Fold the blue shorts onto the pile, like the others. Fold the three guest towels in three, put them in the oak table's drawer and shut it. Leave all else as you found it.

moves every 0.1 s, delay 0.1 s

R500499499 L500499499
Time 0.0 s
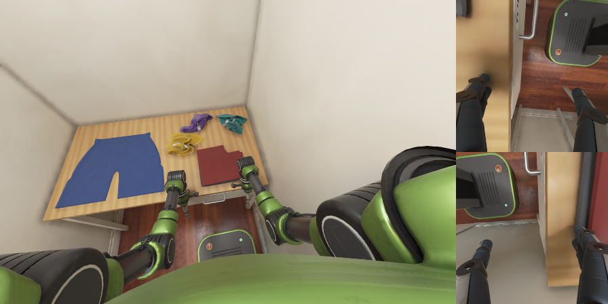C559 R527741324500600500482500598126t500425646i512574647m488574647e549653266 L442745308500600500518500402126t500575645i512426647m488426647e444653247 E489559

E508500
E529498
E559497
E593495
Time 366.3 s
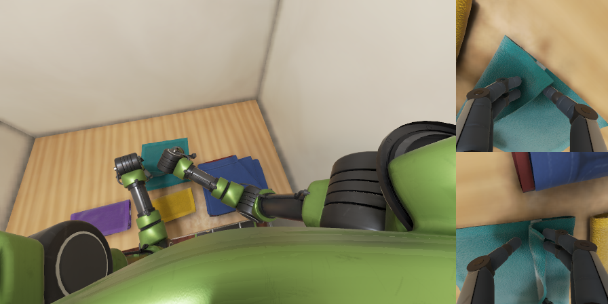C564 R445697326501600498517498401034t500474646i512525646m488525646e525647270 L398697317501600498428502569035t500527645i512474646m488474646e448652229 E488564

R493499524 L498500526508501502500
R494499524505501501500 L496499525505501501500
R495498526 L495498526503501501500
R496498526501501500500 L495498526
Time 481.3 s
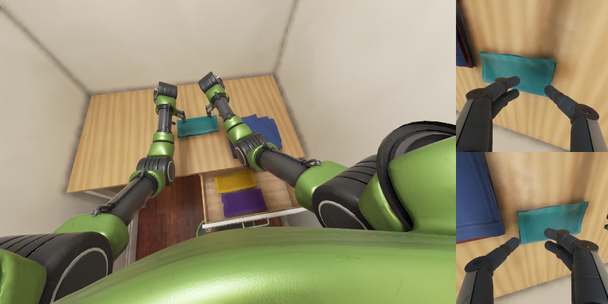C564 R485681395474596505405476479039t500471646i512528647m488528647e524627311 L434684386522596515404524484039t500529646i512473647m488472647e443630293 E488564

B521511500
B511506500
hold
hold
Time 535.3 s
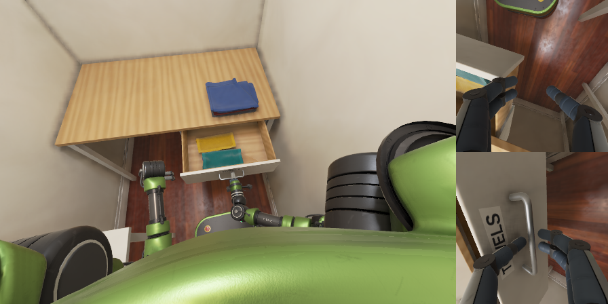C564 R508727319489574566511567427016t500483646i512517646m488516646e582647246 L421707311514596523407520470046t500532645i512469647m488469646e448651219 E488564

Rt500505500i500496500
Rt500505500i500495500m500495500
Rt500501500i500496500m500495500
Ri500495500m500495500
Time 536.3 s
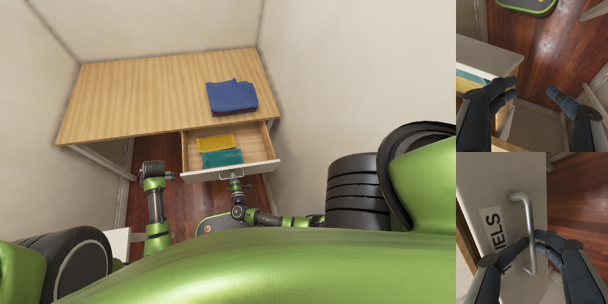C564 R508727319490574566511567427004t500489645i512510646m488509646e582647246 L421707311514596523407520470046t500532645i512469647m488469646e448651219 E488564

Rt500522489
Rm500482492
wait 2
R500499500
R499499502
R499499506
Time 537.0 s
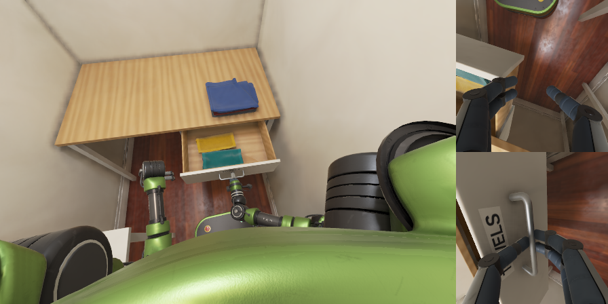C564 R508728319490574566511567426002t500490645i512509646m488509646e582647246 L421707311514596523407520470046t500532645i512469647m488469647e448651219 E488564

R498499511
R497499518
R496497521t500514492i500483492m500482491
R496496524t500511493i500484492m500483491
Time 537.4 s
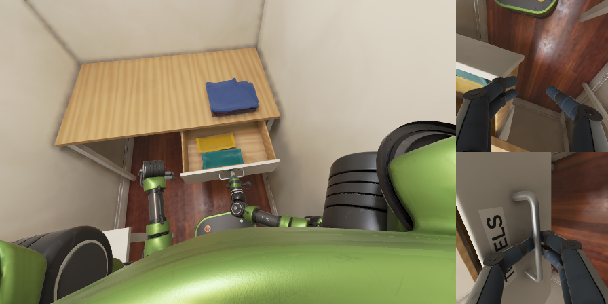C564 R508728324490575566511567426000t500501640i512506644m488505645e579648244 L421707311514596523407520470046t500532645i512469647m488469646e448651219 E488564

R495496526t500509495i500486494m500485493
R495496529
R494496531
R494496531t500509495
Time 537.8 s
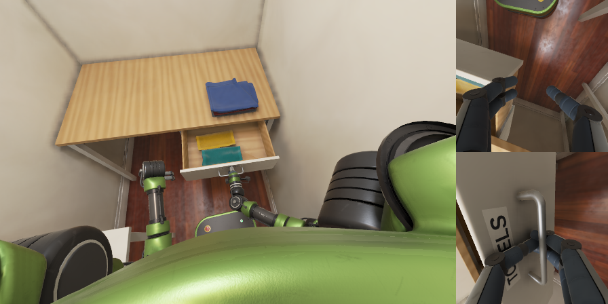C564 R507728331489574566512567427000t500502639i512506644m488506645e575649244 L421707311514596523407520470046t500532645i512469647m488469647e448651220 E488564

R494496531
R494496531 L500500500
R494496531
R494496531
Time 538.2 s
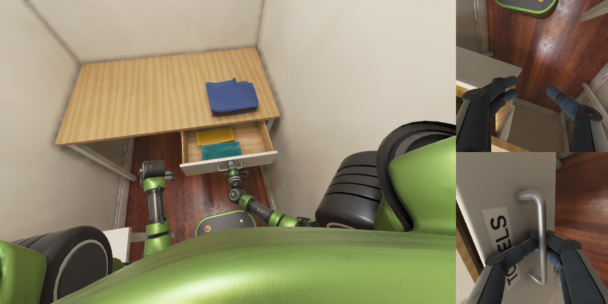C564 R505728340489574566512567427000t500503639i512506645m488506645e567650244 L421707311514596523407520470046t500532645i512469647m488469646e448651220 E488564

R494496531
R494496532
R494496532
R494496532
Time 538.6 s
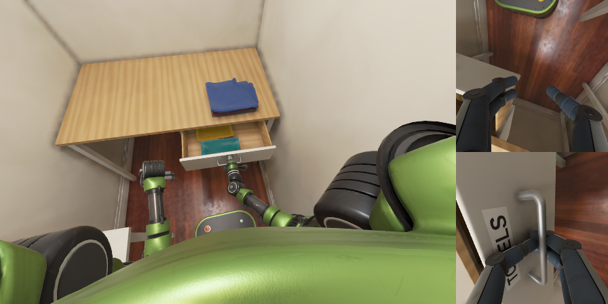C564 R504728348489574566512567427000t500503639i512506645m488506645e563651246 L421707311514596523407520470046t500532645i512469647m488469646e448651220 E488564

R494496531
R494496531
R493496532
R493496532
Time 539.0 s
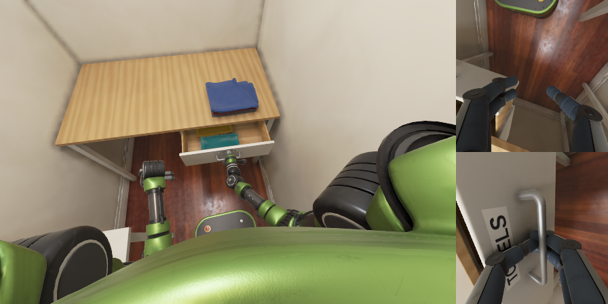C564 R502728357489574566512567427000t500503639i512506644m488506645e557652252 L421707311514596523407520470046t500532645i512469647m488469646e448651220 E488564

R493496532
R493496532
R493496532
R493496532
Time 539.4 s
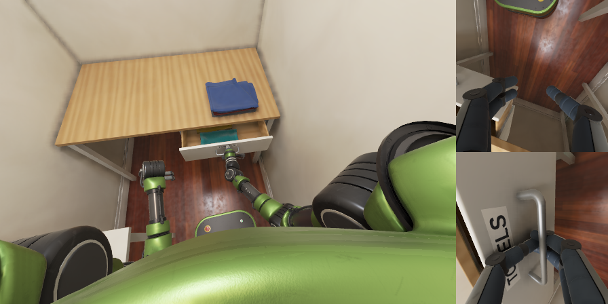C564 R501728366489574566512567427000t500503639i512506644m488506645e552652257 L420707311514596523407520470046t500532645i512469647m488469646e448651220 E488564

R493496532
R494496532i500486494
R493496532
R493496532
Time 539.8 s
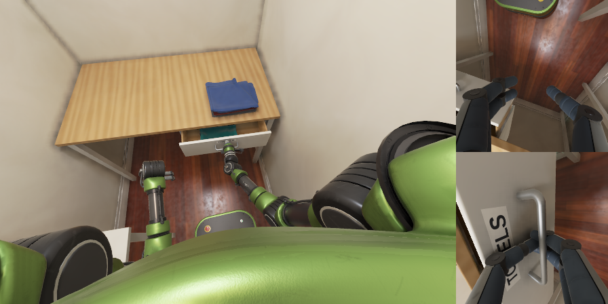C564 R500728374489574566512567427000t500503639i512506645m488506645e548652264 L420707311514596523407520470046t500532645i512469647m488469646e448651219 E488564

R493496531m500484493
R494496529
R495496525
R495496519
